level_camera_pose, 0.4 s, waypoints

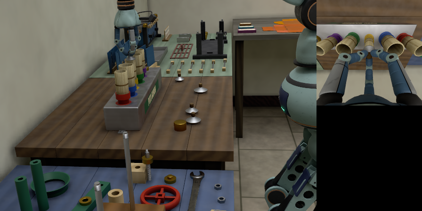R -122 331 1439, 0 100 0, -63 0 -78, 8, tips 0 -12 146, 10 6 146, -10 6 146. Base. Camera 1352, -2 35 94, 100 6 0
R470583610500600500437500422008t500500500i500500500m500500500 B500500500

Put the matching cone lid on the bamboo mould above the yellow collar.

R470583610500600500437500423016t500495500i504503500m496502500 B499500500
